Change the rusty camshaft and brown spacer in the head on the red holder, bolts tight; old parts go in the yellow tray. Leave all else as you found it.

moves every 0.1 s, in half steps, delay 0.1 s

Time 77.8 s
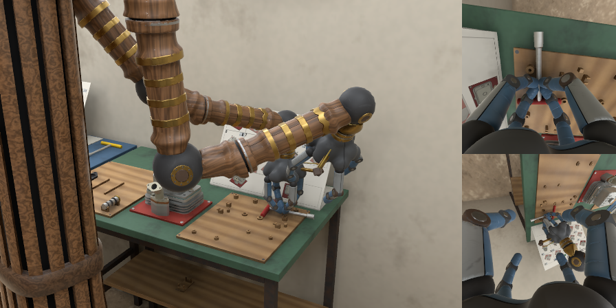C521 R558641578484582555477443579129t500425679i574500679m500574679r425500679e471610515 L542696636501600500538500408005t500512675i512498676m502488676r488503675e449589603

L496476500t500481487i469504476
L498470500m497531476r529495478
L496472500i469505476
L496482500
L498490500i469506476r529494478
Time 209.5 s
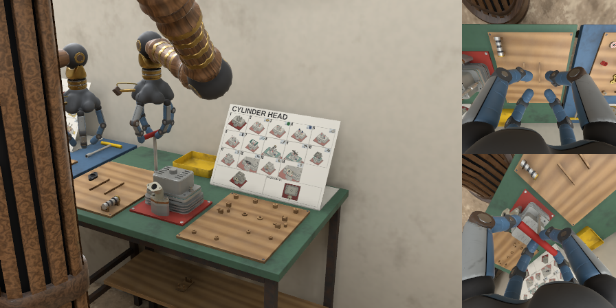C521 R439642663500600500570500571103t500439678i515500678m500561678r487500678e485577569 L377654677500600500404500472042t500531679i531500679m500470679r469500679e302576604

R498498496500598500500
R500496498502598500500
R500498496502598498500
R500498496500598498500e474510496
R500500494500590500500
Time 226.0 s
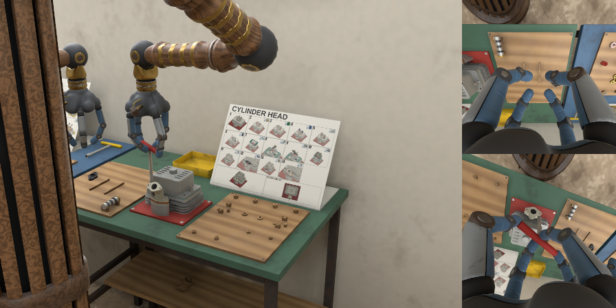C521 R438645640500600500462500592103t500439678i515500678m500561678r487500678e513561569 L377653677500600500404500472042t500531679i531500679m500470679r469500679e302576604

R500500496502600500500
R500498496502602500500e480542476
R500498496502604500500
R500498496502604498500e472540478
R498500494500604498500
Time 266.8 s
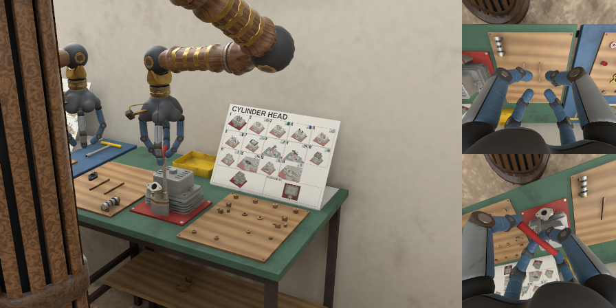C521 R449648634500600500483500599103t500439678i514499678m500561678r487500678e524553566 L377654677500600500404500472042t500531679i531500679m500470679r469500679e302576604

R498496496500398502500e506454528
R500496496500400502500
R500496498502402500500e500460524
R500496496502404500500
R500496496500404502500e496462522
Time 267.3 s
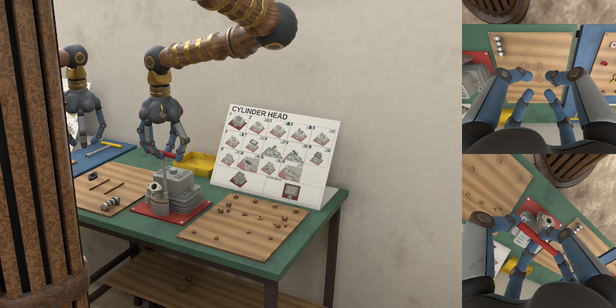C521 R449648634501600500409500542103t500439678i514499678m500561678r487500678e526542573 L377653677500600500404500472042t500531679i531500679m500470679r469500679e302576604

R500496496500404502500
R500498496500404500500e494466520
R500496496500404500500
R500496496500406502500e492466520
R500498496500404502500
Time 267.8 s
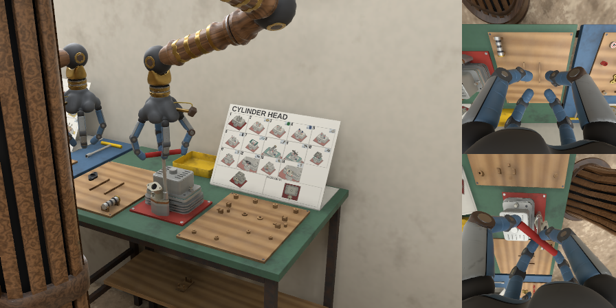C521 R449648633500600500412500452103t500439678i514499678m500561678r487500678e525531578 L377654677500600500404500472042t500531679i531500679m500470679r469500679e302576604

R500496496500404500500t501529491i463500471m503459485
R500496496500404500500e488472518
R500496498500404502500
R502496498500404500500t501529492i464500473m503459486e488474516
R502496498500428500500
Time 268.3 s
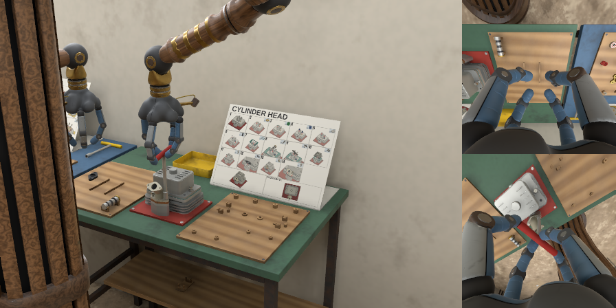C521 R449648634500600500486500401103t500439678i514500678m500561678r487500678e523524582 L377654677500600500404500472042t500531679i531500679m500470679r469500679e302576604

R500496496500474500500
R500492496500506500500
R500486496
R500486498500520500500
R500490498500556500500e502510496
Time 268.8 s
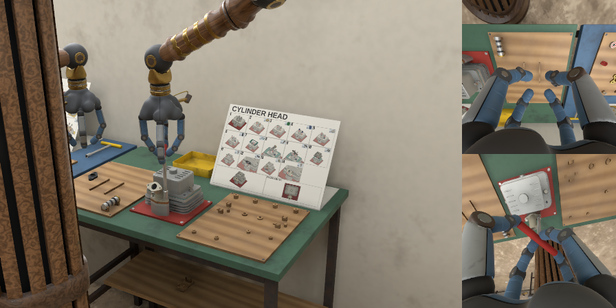C521 R449646634500600500502500400103t500439678i515500678m500561678r487500678e523523582 L377654677500600500404500472042t500531679i531500679m500470679r469500679e302576604

R500494496500586500500e504518492
R500496496500594500500
R500498496500596500500e504530488
R498500496500596500500
R498498496500594500500e504526488
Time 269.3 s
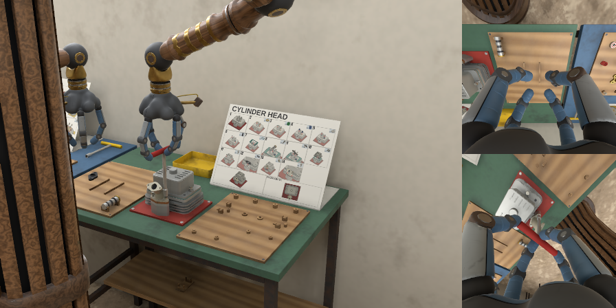C521 R449645634500600500428500431103t500439678i515500678m500561678r487500678e525529578 L377654677500600500404500472042t500531679i531500679m500470679r469500679e302576604

R498498496500594500500
R498498498500594500500
R500498498500596500500e500534486
R500498498500598500500t501529492i464500472m502459486
R500498498500598498500e498536484
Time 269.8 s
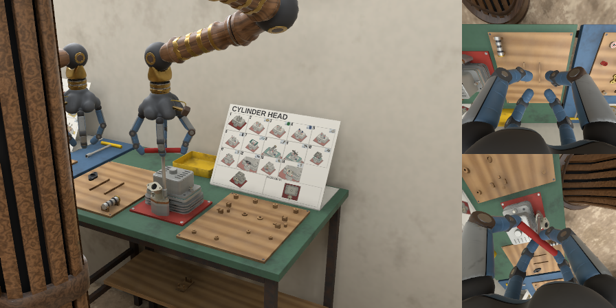C521 R449645634500600500401500516103t500439678i515500678m500561678r487500678e526539574 L377654677500600500404500472042t500531679i531500679m500470679r469500679e302576604

R500500496500598498500
R498498498502598500500e496538482
R498498498502600500500
R500498496500600500500t501529491e494540480
R500498496500598500500
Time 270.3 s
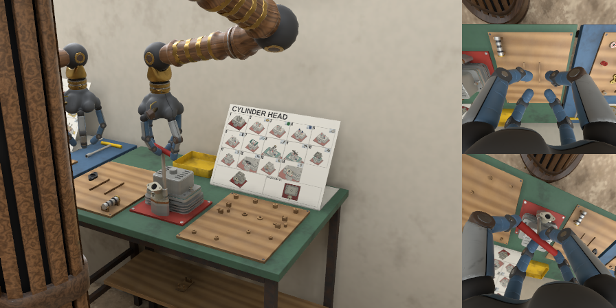C521 R449646634500600500456500590103t500439678i515500678m500561678r487500678e526550568 L377654677500600500404500472042t500531679i531500679m500470679r469500679e302576604

R500498498500598500500e490542478
R500498496500600500500
R502498498502600500500e486544476
R500498498502602500500
R500498496500604500500e478546476
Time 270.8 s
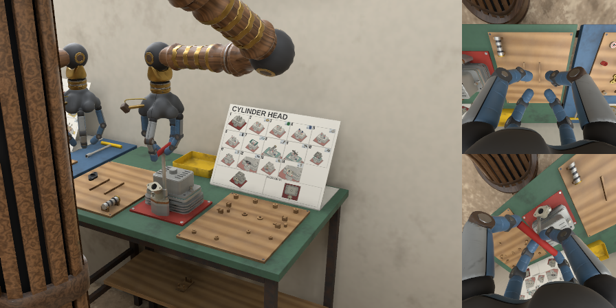C521 R449645634500600500549500587103t500439678i515500678m500561678r487500678e522563560 L377654677500600500404500472042t500531679i531500679m500470679r469500679e302576604

R500500496500604498500
R502498496500604498500e472548474
R500498496500604500500
R500498496502604500500e468546474
R500500494500604498500
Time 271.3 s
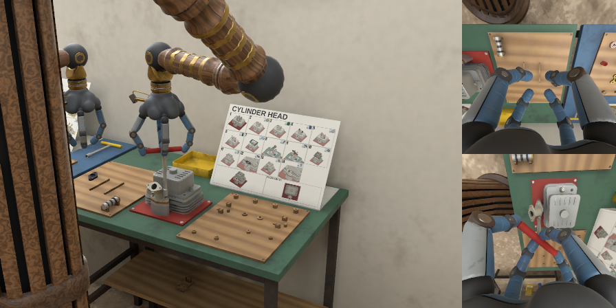C521 R449645634499600499600501504103t500439678i515500678m500561678r487500678e515576552 L377654677500600500404500472042t500531679i531500679m500470679r469500679e302576604

R500498496500594498500e464538479
R498502496502554498500
R500504496502516498500
R500508496
R500508498
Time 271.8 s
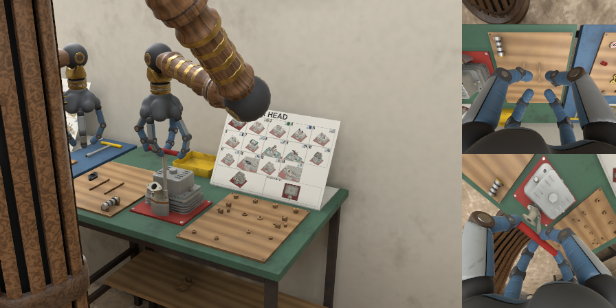C521 R449647634500600500587500451103t500439678i515500678m500561678r487500678e509582548 L377654677500600500404500472042t500531679i531500679m500470679r469500679e302576604

hold
hold
R500498496500492500500
R500498498500454500500e518478518
R500498498500414500500e534458529
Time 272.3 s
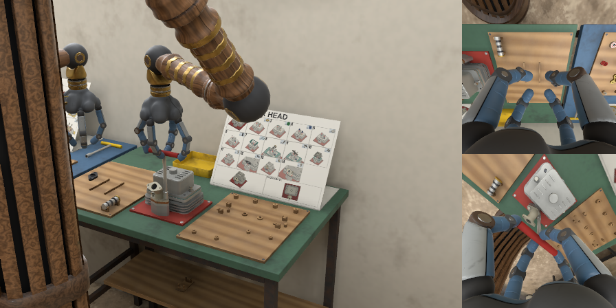C521 R449648634500600500591500458103t500439678i515500678m500561678r487500678e511581550 L377654677500600500404500472042t500531679i531500679m500470679r469500679e302576604

R500498498500396500500
R500496498500394502500e535448533
R500496498500394502500
R500498498500394500500e527446536
R498496496500396500500
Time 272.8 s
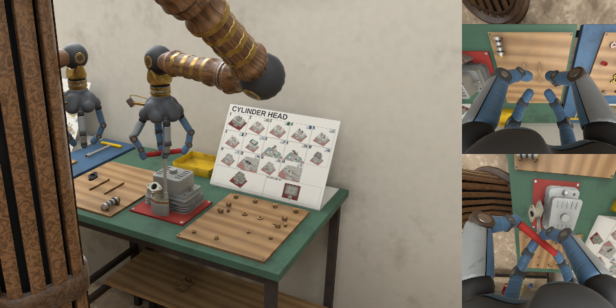C521 R449648634500600500585500553103t500439678i515500678m500561678r487500678e520567558 L377654677500600500404500472042t500531679i531500679m500470679r469500679e302576604

R500496496500398500500e519448534
R500496498500398500500
R498496498500398500500e510450532
R498496498500400500500
R500496496500400500500e506454528
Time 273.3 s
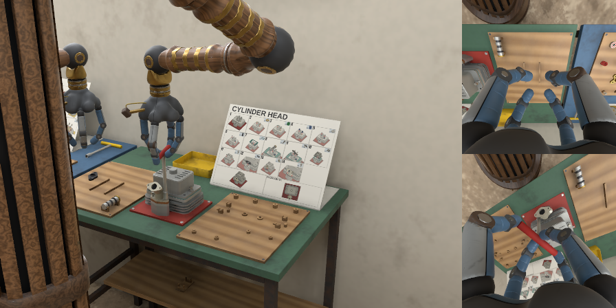C521 R449648634500600500502500600103t500439678i515500678m500561678r487500678e524554566 L377654677500600500404500472042t500531679i531500679m500470679r469500679e302576604

R500496496500400502500
R500496496500400502500e502456526
R500496496500400500500
R500498496502402500500e498458526
R498496496500404500500
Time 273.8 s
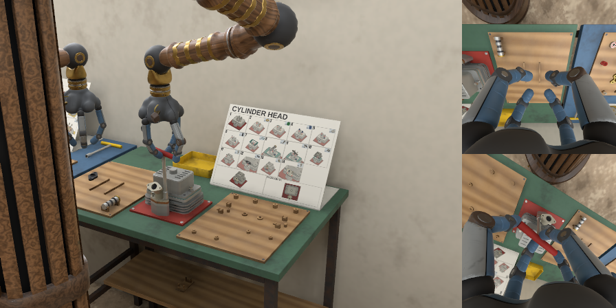C521 R449648634500600500419500558103t500439678i515500678m500561678r487500678e526541573 L377654677500600500404500472042t500531679i531500679m500470679r469500679e302576604

R500496496500404502500
R500498496500404502500e494466520
R500496498500404502500
R498496496500404500500e492466520
R500498496500404500500
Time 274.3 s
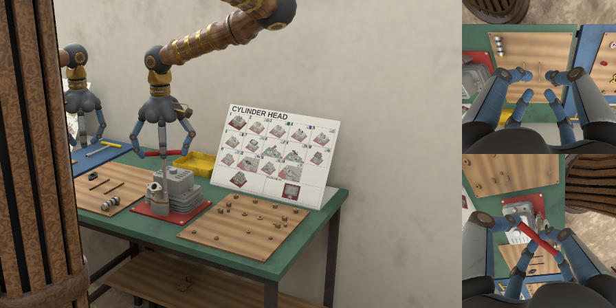C521 R449648634500600500405500470103t500439678i514500678m500561678r487500678e525532578 L377654677500600500404500472042t500531679i531500679m500470679r469500679e302576604

R500496496500404502500e492470516
R500496496500404502500
R502498496500404500500t501529492i463500471m501459486e490470516
R502498496500404500500
R500496498500404502500
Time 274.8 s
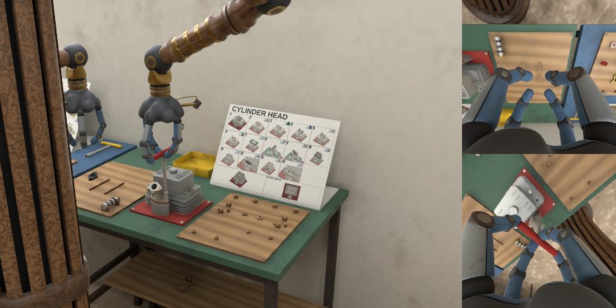C521 R449648633500600500468500405103t500439678i514500678m500561678r487500678e523524582 L377654677500600500404500472042t500531679i531500679m500470679r469500679e302576604

R500496498500428500500e492480510
R500494498500476500500
R500492496500506500500t501530491m502459486r531499477
R502488496
R500486496500520500500t501529492
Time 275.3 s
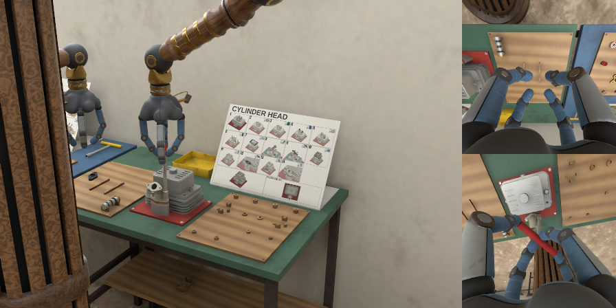C521 R449647633500600500504500400103t500439678i514500678m500561678r487500678e522521583 L377654677500600500404500472042t500531679i531500679m500470679r469500679e302576604

R500490496500558500500
R498494496500586500500e504520492
R500498496500594500500
R500498498500594500500e504524490
R500498496500594500500
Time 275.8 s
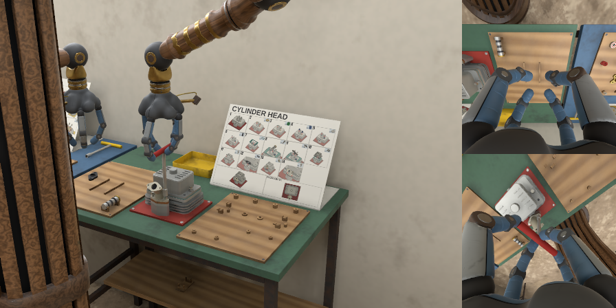C521 R449645633500600500442500419103t500439678i514500678m500561678r487500678e525526580 L377654677500600500404500472042t500531679i531500679m500470679r469500679e302576604

R498496498500594500500e504528488
R498498498500594500500
R498498498500594500500e500532488
R498498496500596500500
R500498496500596498500e500532486
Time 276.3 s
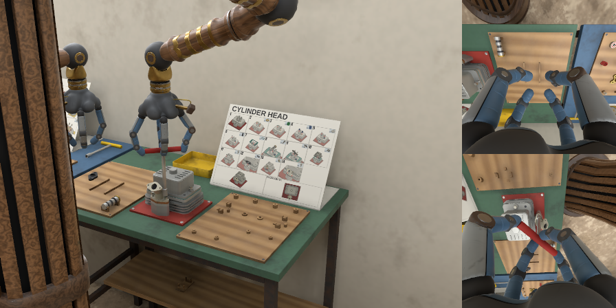C521 R449645634499600500400499496103t500439678i514500678m500561678r487500678e526535576 L377653677500600500404500472042t500531679i531500679m500470679r469500679e302576604

R500500496500594498500
R500498500502596500500e500534484
R500498498500600500500
R498498496500600500500e496540482
R498498496502598500500
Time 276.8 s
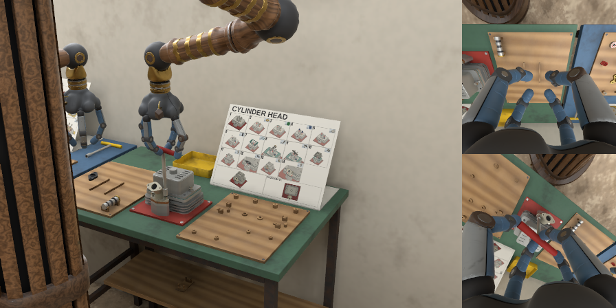C521 R449645634500600499439500579103t500439678i514500678m500561678r487500678e526545570 L377654677500600500404500472042t500531679i531500679m500470679r469500679e302576604

R500498498502598500500e494540480
R502498498500600500500
R500498498500600500500e488542478
R500500496500598500500
R500498496500600500500e486544476
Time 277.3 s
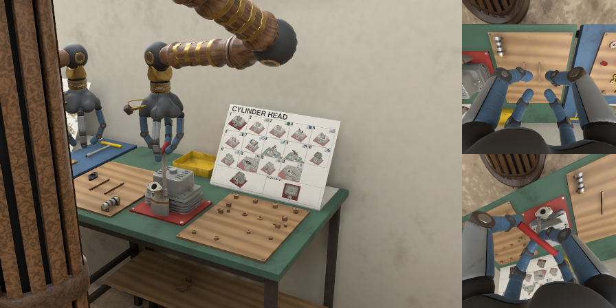C521 R449645634500600500530500596103t500439678i514500678m500561678r487500678e524557563 L377653677500600500404500472042t500531679i531500679m500470679r469500679e302575604

R500498496500604500500
R500498498502604498500e478548476
R500500496502604498500
R500498496500604500500e474546474
R500498496500604500500
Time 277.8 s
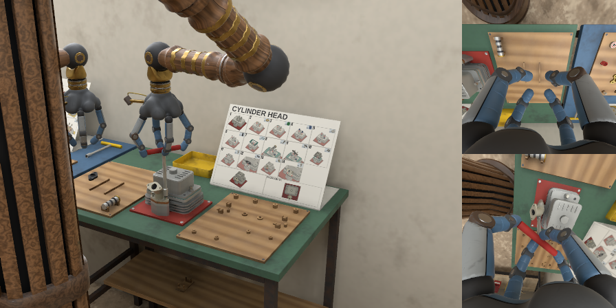C521 R449645634500600500596500526103t500439678i514500678m500561678r487500678e518571555 L377654677500600500404500472042t500531679i531500679m500470679r469500679e302576604

R502498496500604498500e466546475
R500500494500596498500
R500500496502558498500e478524486
R500504496502520500500
R500506498502502500500
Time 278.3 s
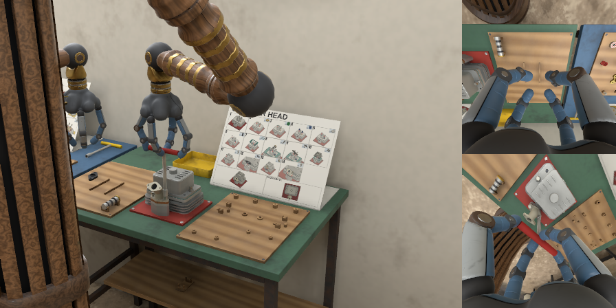C521 R449646634500600500588500452103t500439678i514500678m500561678r487500678e512580550 L377653677500600500404500472042t500531679i531500679m500470679r469500679e302576604

R500508498
R500504498
hold
hold
R498498496500454500500e516476520
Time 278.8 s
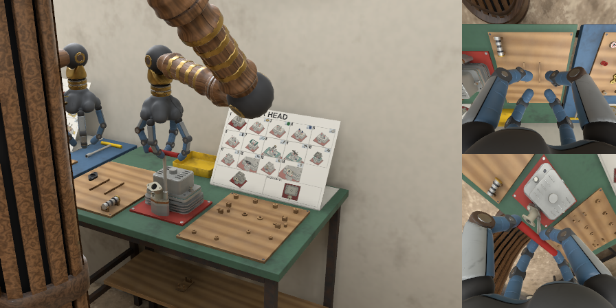C521 R449647634500600500588500452103t500439678i514500678m500561678r487500678e511581549 L377654677500600500404500472042t500531679i531500679m500470679r469500679e302576604

R498498498500410500500t501530491m503459486r531500478
R500498498500394500500e535448535
R500498498500394502500
R500496498500394502500t501529491e527448534
R498496496500394500500e525444536
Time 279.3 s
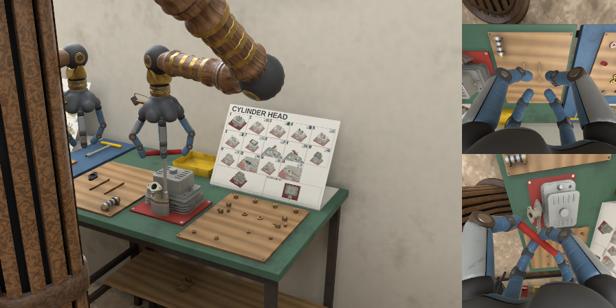C521 R449648634500600500594500534103t500439678i514500678m500561678r487500678e520568558 L377654677500600500404500472042t500531679i531500679m500470679r469500679e302576604

R498498496500396500500
R498496498500398500500e514450532
R498496498500400500500
R500498496500400502500e510452530
R500498496500400502500
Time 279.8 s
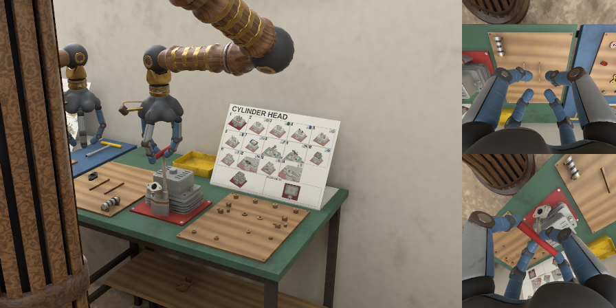C521 R448648634500600500522500598103t500439678i514500678m500561678r487500678e525554566 L377654677500600500404500472042t500531679i531500679m500470679r469500679e302576604

R500496496500398500500e504454528
R498496496500398500500
R500496496500400500500e500456526
R500496496500402500500
R500496496500402502500e498462522
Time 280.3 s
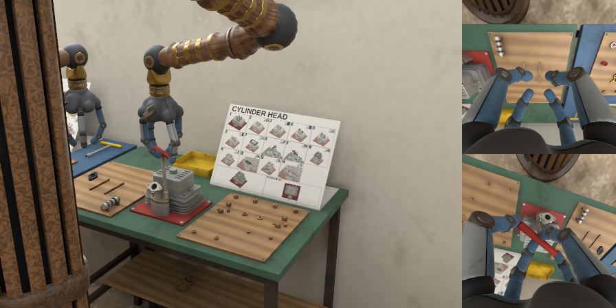C521 R449647633501600500431500573103t500439678i514500678m500561678r487500678e526542573 L377654677500600500404500472042t500531679i531500679m500470679r469500679e302576604

R500496496500404502500
R500498496500404500500e494464520
R500496496502404500500
R500496496500404502500e494466518
R500498496500404502500
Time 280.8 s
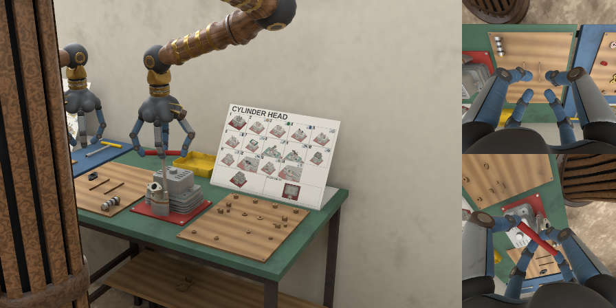C521 R449647633500600500401500488103t500439678i514500678m500561678r487500678e525532578 L377654677500600500404500472042t500531679i531500679m500470679r469500679e302576604

R500496498500404500500e490470518
R500496496500404500500
R500496496500404502500e490472516
R502498496500404502500
R502498498500406500500
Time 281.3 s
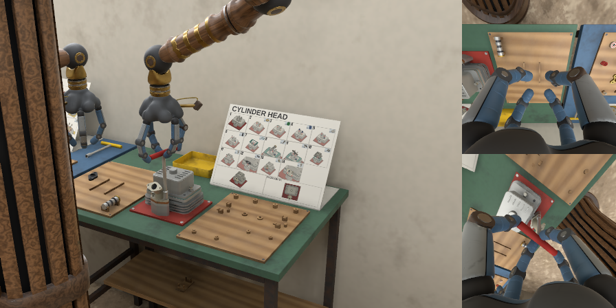C521 R449647633500600500451500413103t500439678i514500678m500561678r487500678e523524582 L377654677500600500404500472042t500531679i531500679m500470679r469500679e302576604

R502496498500406500500e488478514
R500496498500426500500
R500496498500472500500
R500492498500504500500
R500488496
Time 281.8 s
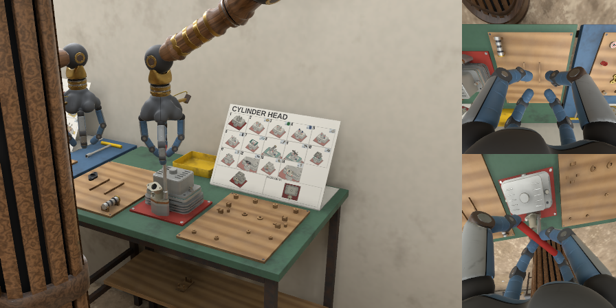C521 R449647634500600500507500400103t500439678i514500678m500561678r487500678e522520584 L377654677500600500404500472042t500531679i531500679m500470679r469500679e302576604

R500486496500518500500e508512492
R500490496500554500500e514540480
R500494496500584500500
R500496496500594500500
R500498496500596500500e506530486
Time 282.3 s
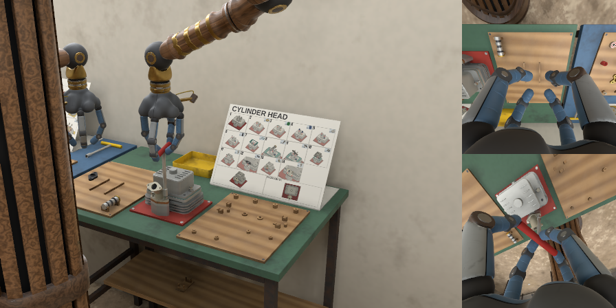C521 R449645633500600500460499408103t500439678i514500678m500561678r487500678e525528579 L377653676500600500404500472042t500531679i531500679m500470679r469500679e302576604

R498500496500596500500
R498498498500596500500
R498498496500594498500e498532488
R498498496500594498500
R498498498502596500500e498534486
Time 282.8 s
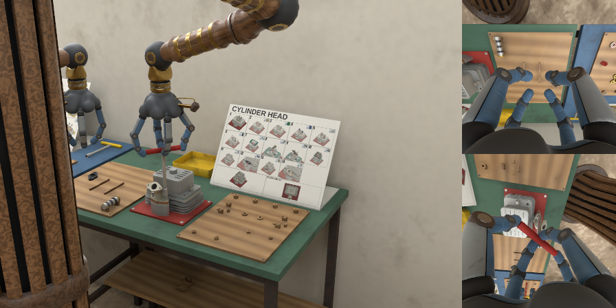C521 R449645633500600500403500477103t500439678i514500678m500561678r487500678e526537574 L377653677500600500404500472042t500531679i531500679m500470679r469500679e302576604

R498498498500598500500
R500498498500598500500e496538484
R500500496500598500500
R500498498500600500500e494540480
R500498498500600500500
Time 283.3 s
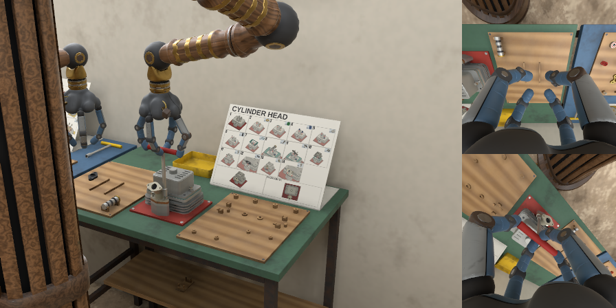C521 R449645633500600500425500566103t500439678i514500678m500561678r487500678e526548569 L377654677500600500404500472042t500531679i531500679m500470679r469500679e302576604

R498498498502598500500e490542480
R498498496502598500500
R500498498500600500500e486544478
R502498498500602500500
R500498498500604498500e480546476
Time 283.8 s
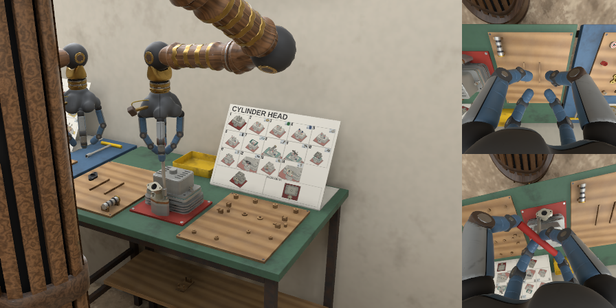C521 R449645634499600500512500599103t500439678i514500678m500561678r487500678e523561561 L377653676500600500404500472042t500531679i531500679m500470679r469500679e302576604

R500500496500604500500
R500500496500604500500e474548474
R500498496500604498500
R502498498502604498500e468544474
R500498496502604500500
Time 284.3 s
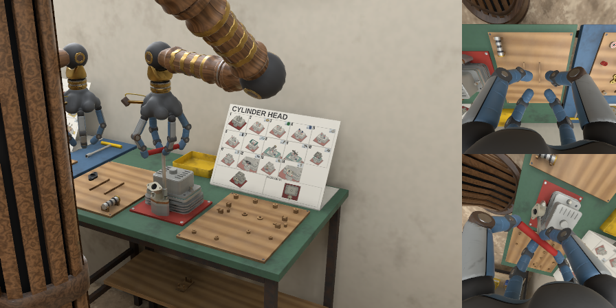C521 R449645634500600499590501543103t500439678i514500678m500561678r487500678e516575553 L377654677500600500404500472042t500531679i531500679m500470679r469500679e302576604

R500498496500604500500e464544475
R500500494500604498500
R502498496500594498500e462538481
R500500496500554498500
R498504496
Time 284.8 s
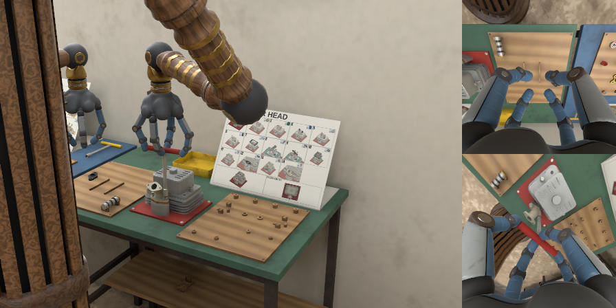C521 R449645634499600499588500453103t500439678i514500678m500561678r487500678e506585547 L377654677500600500404500472042t500531679i531500679m500470679r469500679e302576604

R498508498502500500500
R500508498
R500504496
hold
hold
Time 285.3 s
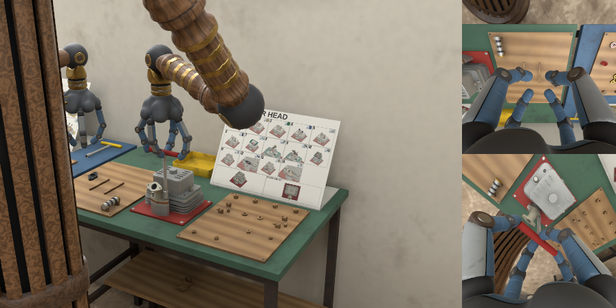C521 R449647634500600500587500451103t500439678i514500678m500561678r487500678e506586546 L377654677500600500404500472042t500531679i531500679m500470679r469500679e302576604

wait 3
R500498498
hold
hold
R498498496502492500500
R498498498502454500500e518478516
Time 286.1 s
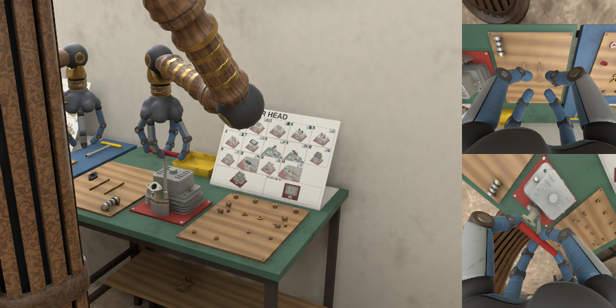C521 R449647634500600500589500454103t500439678i514500678m500561678r487500678e506586546 L377654677500600500404500472042t500531679i531500679m500470679r469500679e302576604

R498498498500414500500
R500496500500396502500e541452533
R500496498500394502500
R500498498500394502500t501529491i463499471m501459486r531500476e537450533
R498496496500394502500
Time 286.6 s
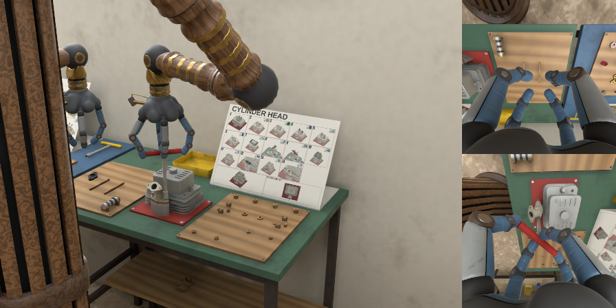C521 R449648634501600500590499544103t500439678i514500678m500561678r487500678e516574554 L377654677500600500404500472042t500531679i531500679m500470679r469500679e302576604

R498496496500394502500e529446534
R500496496500396502500
R500496498500398502500e519448534
R500496498500398500500
R500496496500398500500e512452532
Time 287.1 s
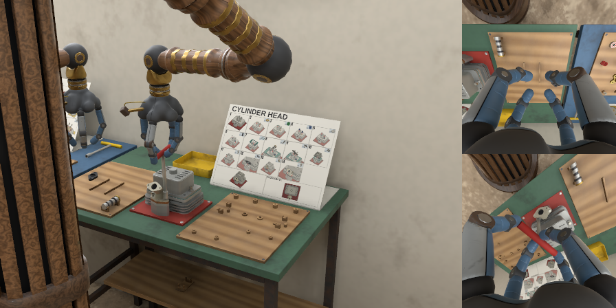C521 R448648634500600500510500599103t500439678i514499678m500561678r487500678e523560563 L377654677500600500404500472042t500531679i531500679m500470679r469500679e302576604

R500496496500400502500
R500496496500400502500e508454528
R500496496502400500500
R500496498502400500500e502454528
R498496498500398500500
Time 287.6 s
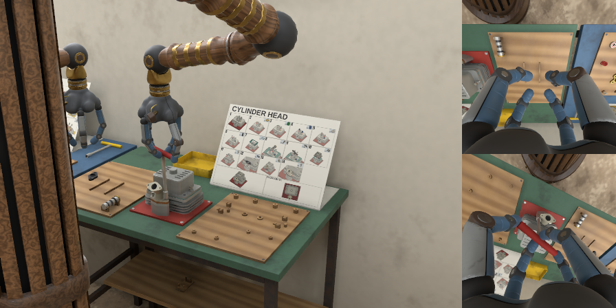C521 R449647633500600500423500564103t500439678i514499678m500561678r487500678e525547570 L377654677500600500404500472042t500531679i531500679m500470679r469500679e302576604

R498496496500400502500e498460524
R500496496500402502500t501529492i462500470m502459486r531500477
R500496496502404502500e498464520
R500496496502404502500
R500496496500404502500t501529492i463500471e496466518
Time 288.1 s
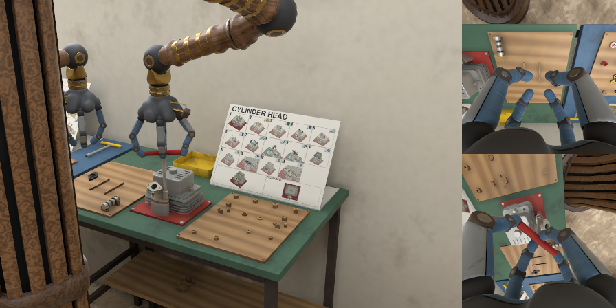C521 R449647634501600501403501475103t500439678i514499678m500561678r487500678e525536576 L377654677500600500404500472042t500531679i531500679m500470679r469500679e302576604

R500498496500404502500
R500498498500404502500e492468518
R502496496500404500500
R500496496500404500500
R502496498500404500500t501530491i463499470m503459486e490474516
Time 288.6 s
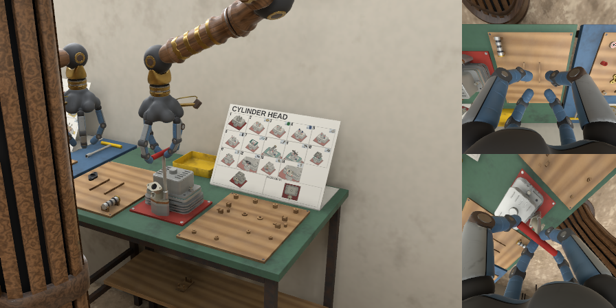C521 R449647633500600500463500407103t500439678i514500678m500561678r487500678e524527580 L377654677500600500404500472042t500531679i531500679m500470679r469500679e302576604

R502496498500404502500
R502496498500436502500
R500494498500484500500t501529491i464500472
R500490496500508500500e496492504
R500486496e498490504
